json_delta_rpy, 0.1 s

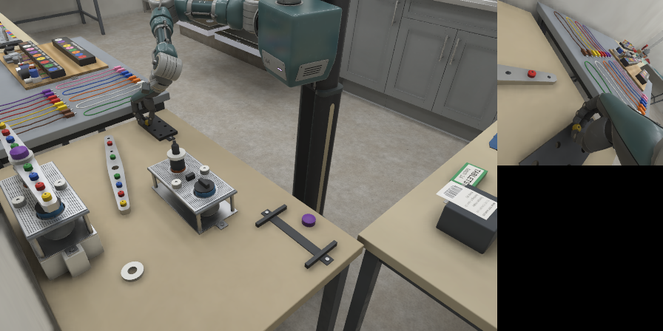R 478 -185 834, -1 0 -100, 68 -73 -1, 9, tips 16 35 124, 24 59 125, 6 60 125, -10 41 58, -22 41 53. Base. Camera 666 937 1458, -36 -71 -60, -89 46 -1

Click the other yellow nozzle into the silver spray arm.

{"arm": {"position": {"x": 10.5, "y": 1.9, "z": 3.3}, "rotation": {"roll": 0.0, "pitch": -0.1, "yaw": 1.0}, "grip": 0.00, "little": {"little_x": -0.4, "little_y": 0.0, "little_z": -1.0}}}
